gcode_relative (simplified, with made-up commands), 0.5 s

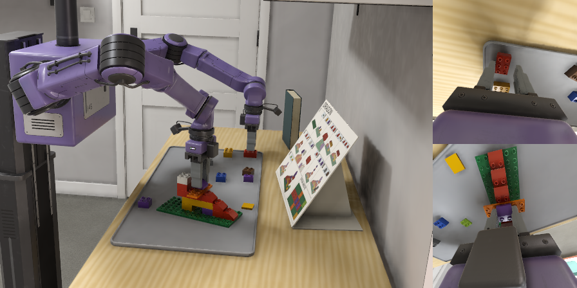R 448 -76 104, 0 0 -100, -28 -96 0, 31. L 544 439 51, -1 0 -100, 1 -100 0, 42. Base. Camera 688 -1427 655, -14 94 -31, 99 15 3

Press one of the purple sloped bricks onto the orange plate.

T1 G91 G1 X-1.9 Y0.9 Z-6.3 A0.0 B0.0 C0.5 S0.0
